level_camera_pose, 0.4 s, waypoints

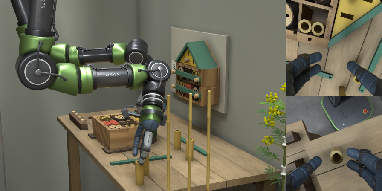R -11 465 1291, -25 97 -1, -13 -2 99, 42, tips 0 -30 146, 12 29 147, -12 29 147. L 31 434 1621, -3 100 -3, 86 4 51, 42, tips 0 30 146, 12 -29 147, -12 -29 147. Base. Camera 555, 0 22 98, 100 1 0
R497616573475597499487498599042t500500500i500500500m500500500 L508608655497600497586504551042t500500500i500500500m500500500 B500500500

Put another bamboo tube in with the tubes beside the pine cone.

L529614651497600499596503528042i500499500
